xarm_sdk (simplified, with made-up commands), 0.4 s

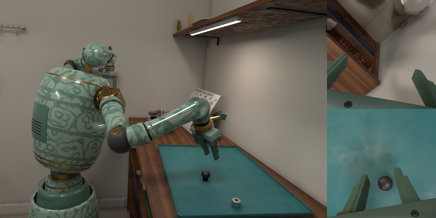R 268 -690 111, 43 -10 -90, -24 -97 -1, 42. L 445 262 241, 0 0 -100, 0 100 0, 110. Base. Camera -511 -1144 450, 72 67 -19, 69 -72 6
right.set_servo_cartesian([267.9, -690.3, 111.2, -179.5, -26.1, -14.2])
right.set_gripper_position(327)
left.set_servo_cartesian([444.6, 262.4, 240.6, -179.9, 0.0, -180.0])
left.set_gripper_position(850)
base.move(0.0, 0.0, 0.0)

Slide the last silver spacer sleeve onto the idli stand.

right.set_servo_cartesian([216.9, -781.6, 99.8, -180.2, -28.1, -17.4])
left.set_servo_cartesian([444.8, 262.3, 240.8, -180.0, 0.0, -180.0])
base.move(0.1, 0.1, 0.0)
